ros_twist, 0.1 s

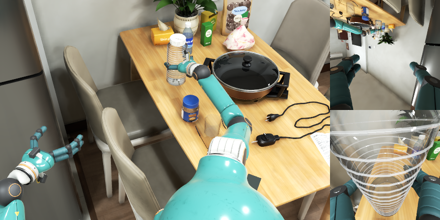R 454 -857 932, 73 -60 -34, -64 -77 -1, 81, tips 0 -50 145, 12 47 147, -12 50 147. L 534 -105 1132, 3 -100 -9, 100 3 0, 112, tips 0 65 146, 12 -64 147, -12 -64 147. Camera -60 474 1955, 29 -67 -68, -92 -39 0

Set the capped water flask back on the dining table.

right_twist: {linear: {x: -0.021, y: -0.077, z: -0.181}, angular: {x: 0.01, y: -0.03, z: -0.18}}
right_gripper: {position: 0.066}
right_thumb: {thumb_x: 0.000, thumb_y: 0.000, thumb_z: 0.000}
right_index: {index_x: 0.000, index_y: 0.000, index_z: 0.000}
right_middle: {middle_x: 0.000, middle_y: 0.000, middle_z: 0.000}
left_twist: {linear: {x: 0.000, y: 0.000, z: 0.000}, angular: {x: 0.00, y: 0.00, z: 0.00}}
left_gripper: {position: 0.113}
left_thumb: {thumb_x: 0.000, thumb_y: 0.000, thumb_z: 0.000}
left_index: {index_x: 0.000, index_y: 0.000, index_z: 0.000}
left_middle: {middle_x: 0.000, middle_y: 0.000, middle_z: 0.000}
